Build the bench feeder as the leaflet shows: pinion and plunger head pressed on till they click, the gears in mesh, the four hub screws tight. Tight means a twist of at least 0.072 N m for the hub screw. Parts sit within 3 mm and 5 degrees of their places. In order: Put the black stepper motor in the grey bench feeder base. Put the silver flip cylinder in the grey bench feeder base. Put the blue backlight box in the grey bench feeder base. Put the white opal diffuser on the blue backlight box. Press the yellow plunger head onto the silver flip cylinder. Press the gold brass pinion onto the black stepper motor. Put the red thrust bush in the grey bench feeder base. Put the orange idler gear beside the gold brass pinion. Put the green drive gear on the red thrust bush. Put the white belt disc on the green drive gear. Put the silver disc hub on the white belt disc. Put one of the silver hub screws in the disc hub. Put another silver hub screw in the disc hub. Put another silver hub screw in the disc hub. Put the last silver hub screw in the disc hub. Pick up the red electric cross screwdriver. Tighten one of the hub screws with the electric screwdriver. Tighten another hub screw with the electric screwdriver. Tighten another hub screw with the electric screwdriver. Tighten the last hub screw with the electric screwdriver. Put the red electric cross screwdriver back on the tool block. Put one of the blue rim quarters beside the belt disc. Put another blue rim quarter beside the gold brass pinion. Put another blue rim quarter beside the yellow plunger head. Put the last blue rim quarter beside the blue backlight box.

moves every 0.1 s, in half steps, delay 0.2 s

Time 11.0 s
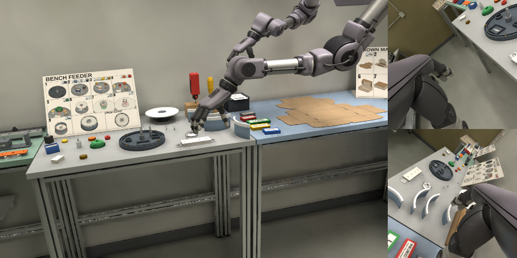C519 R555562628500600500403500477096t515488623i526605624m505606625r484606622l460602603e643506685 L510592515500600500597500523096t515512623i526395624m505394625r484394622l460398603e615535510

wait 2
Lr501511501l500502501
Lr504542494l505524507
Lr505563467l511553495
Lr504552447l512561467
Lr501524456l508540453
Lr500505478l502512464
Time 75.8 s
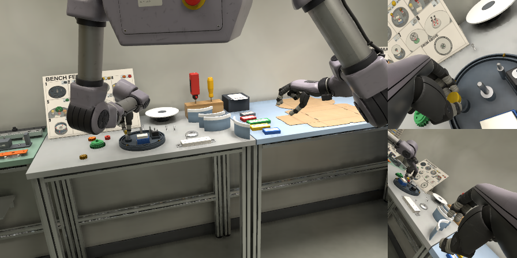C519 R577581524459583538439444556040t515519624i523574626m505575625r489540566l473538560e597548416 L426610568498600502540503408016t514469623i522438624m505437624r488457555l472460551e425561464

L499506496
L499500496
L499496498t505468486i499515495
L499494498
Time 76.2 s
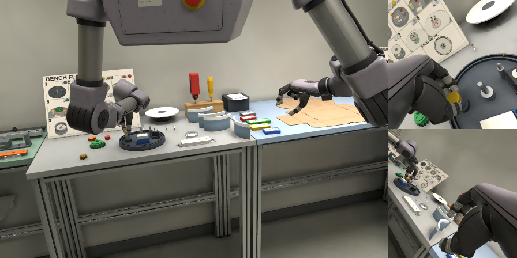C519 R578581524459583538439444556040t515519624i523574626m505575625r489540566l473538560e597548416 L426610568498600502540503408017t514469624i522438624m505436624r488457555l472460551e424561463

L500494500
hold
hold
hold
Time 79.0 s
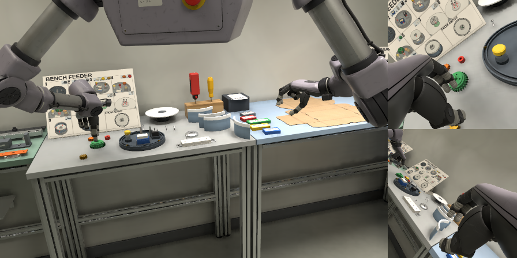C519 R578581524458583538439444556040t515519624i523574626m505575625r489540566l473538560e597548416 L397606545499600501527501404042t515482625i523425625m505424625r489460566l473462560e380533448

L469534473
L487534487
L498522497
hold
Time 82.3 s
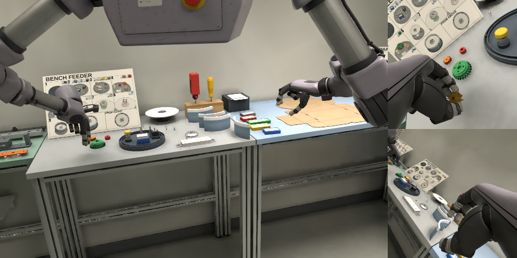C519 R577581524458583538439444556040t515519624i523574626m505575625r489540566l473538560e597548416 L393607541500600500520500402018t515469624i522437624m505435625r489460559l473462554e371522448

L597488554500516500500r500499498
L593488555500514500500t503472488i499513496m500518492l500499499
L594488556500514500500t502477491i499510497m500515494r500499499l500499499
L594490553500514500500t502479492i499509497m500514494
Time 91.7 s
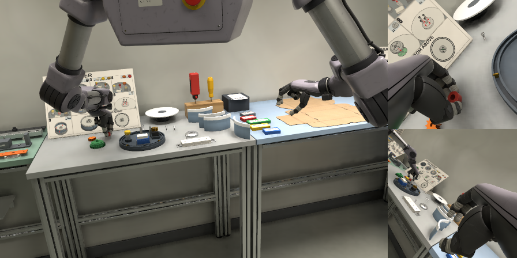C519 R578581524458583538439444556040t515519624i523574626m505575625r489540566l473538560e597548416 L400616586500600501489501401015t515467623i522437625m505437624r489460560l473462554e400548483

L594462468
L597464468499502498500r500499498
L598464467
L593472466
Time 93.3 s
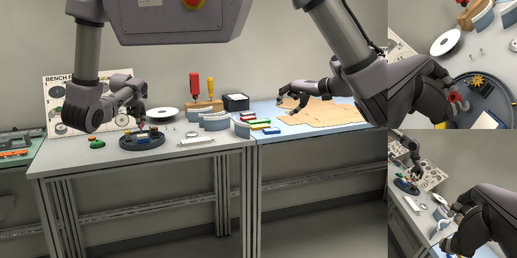C519 R577581524458583538439444556040t515519624i523574626m505575625r489540566l473538560e597548416 L439604570503600503488503401015t515467623i522437625m505437624r488458556l472460551e421560465

L500512500
L499516498
L500520500
L500524500
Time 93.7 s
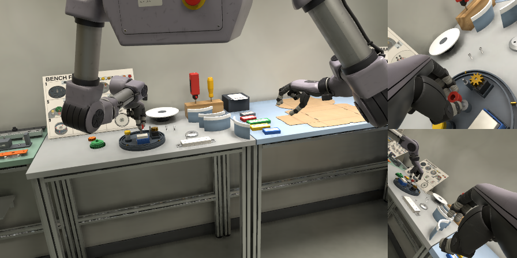C519 R578581524459583538439444556040t515519624i523574626m505575625r489540566l473538560e597548416 L440606571504600503488504401015t515467623i522437625m505437624r488458556l472460551e421560465

L500526500
L500520500
L500516500
L500510500
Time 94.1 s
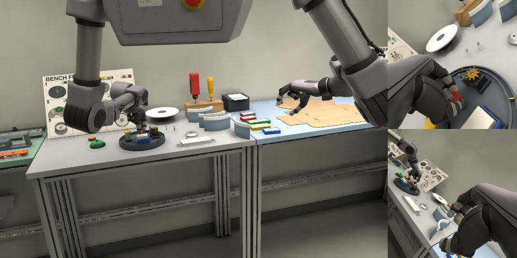C519 R578581524459583538439444556040t515519624i523574626m505575625r489540566l473538560e597548416 L440612571504600503488503401015t515467623i522437625m505437624r488458556l472460551e423560465

L500506500t504479492i499514495r500499500l500499499
hold
L500502500
hold
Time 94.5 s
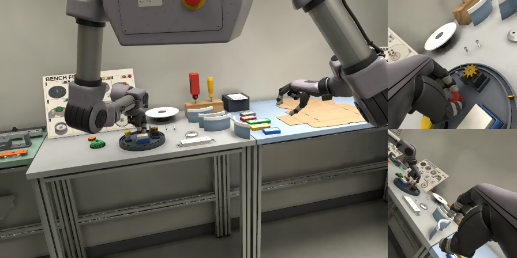C519 R578581524459583538439444556040t515519624i523574626m505575625r489540566l473538560e597548416 L439613571504600503488504401015t516467623i522437625m505438624r488457556l472460551e423560465

hold
Lt501489497i499507498m500505498
Lt499500500i500501500m500501500
Lt500501500i500499500m500499500
hold
Lt500500499i500499500m500499500
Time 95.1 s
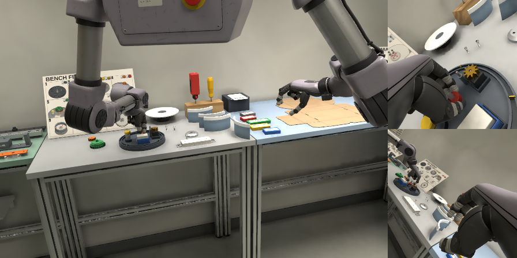C519 R578581524459583538439444556040t515519624i523574626m505575625r489540566l473538560e597548416 L439613571504600503488504401018t516469623i522436625m505437624r488457556l472460551e423560465

Lt500501500i500499500m500499500
Lt500505500i500495500m500495500
Lt499507501i501494500m500493501r500502505l500501504
Li500496500r500503506
Lt499503501m500497501r500502508l500501504
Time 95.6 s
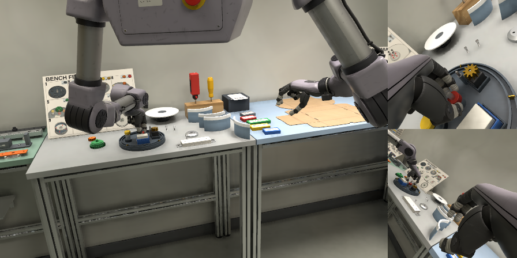C519 R578581524459583538439444556040t515519624i523574626m505575625r489540566l473538560e597548416 L439614571504600503488504401021t516471623i522434625m505435624r488457556l472460551e423560465

L500486500l500501504
L500460500r500500504l500501504
L490442503t500501500i500499500l500501504
L473434508
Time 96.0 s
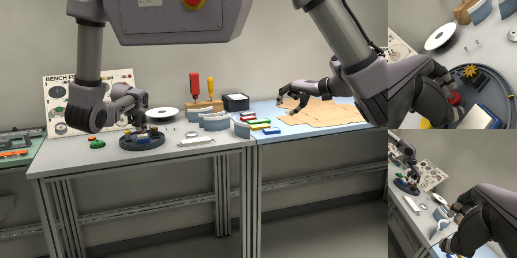C519 R578581524459583538439444556040t515519624i523574626m505575625r489540566l473538560e597548416 L440613571504600503488504401032t515477624i523430625m505429625r489460564l473461555e423560465

L449450512500504500500t500503500i500497500m500497500l500501501
L421480518498508501500t500503500
L403504525497508502500t500503500i500497500m500497500
L397512527498508501500t500504500i500497500m500497500
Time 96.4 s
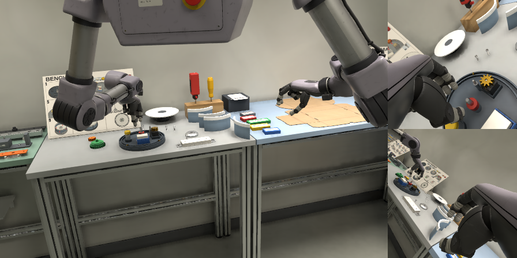C519 R578581524459583538439444556040t515519624i523574626m505575625r489540566l473538560e597548416 L432600573503600503486504401035t515478624i523428625m505428625r489460566l473462559e407554468

L398516526498510501500
L400518524500510503500t500504500i500497500m500497500
L398516526500508503500
L398516526500508503500i500498500m500498500
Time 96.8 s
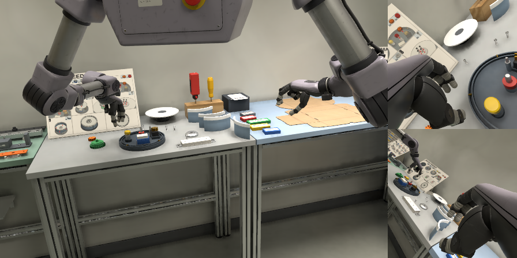C519 R577581524458583538439444556040t515519624i523574626m505575625r489540566l473538560e597548416 L412603578502600501480502402042t515482624i523425625m505425625r489460566l473463559e393546473

L404520524500508503500
L418526521498506501500
L438532515498504501500
L469536509
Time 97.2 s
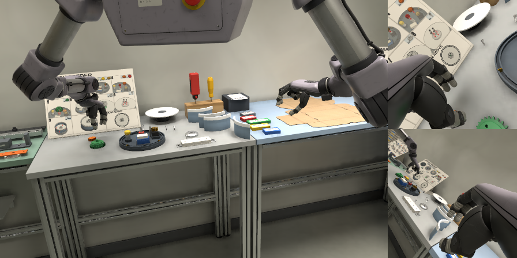C519 R577581524459583538439444556040t515519624i523574626m505575625r489540566l473538560e597548416 L390607583501600501474501404047t515484624i523423625m505422625r489460566l473463559e385537482

L491532502
hold
hold
hold
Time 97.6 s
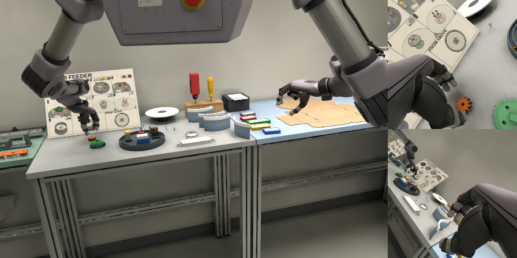C519 R578581524459583538439444556040t515519624i523574626m505575625r489540566l473538560e597548416 L382614586501600500472500404047t515484624i523422625m505422625r489460566l473463559e389538488

hold
L500516500
L498530501t500498500i500502500m500502500
L500534500t500496500
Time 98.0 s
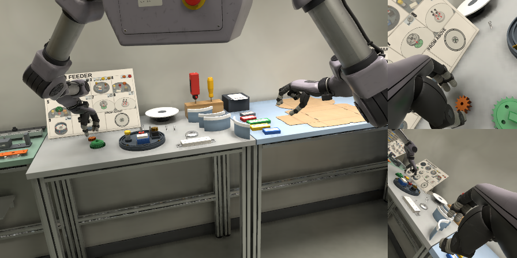C519 R578581524459583538439444556040t515519624i523574626m505575625r489540566l473538560e597548416 L382614586500600500472500404047t515484624i523422625m505422625r489460566l473463559e389538488

L500530500t501488499i500505500m500506499r500500499l500500499
L500518500t500499500i500501500m500501500r500500501l500500501
L500506500t500501500m500501500
Li500499500r500500501l500500501
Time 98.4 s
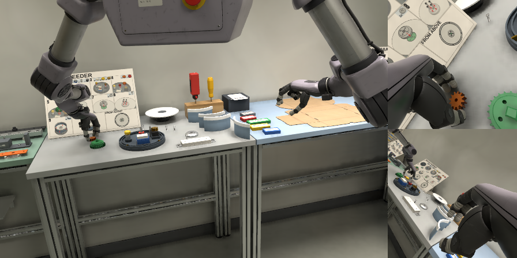C519 R578581524459583538439444556040t515519624i523574626m505575625r489540566l473538560e597548416 L381621586500600500472500404040t515480624i523425625m505425625r489460565l473463559e393541491

Lt500499500i500502500m500502500
Lt500496500i500505500m500505500
Lm500505500
Lt500496500i500505500m500505500
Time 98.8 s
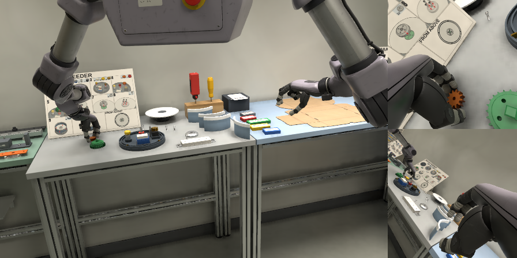C519 R578581524459583538439444556040t515519624i523574626m505575625r489540566l473538560e597548416 L382621586500600500472500404037t515479624i523427625m505427625r489460566l473463560e394541492

Lt500497500i500505500m500505500
Lt500497500i500505500m500505500
Lt500501500i500505500m500500499
Lt499500500i500501500m500501500
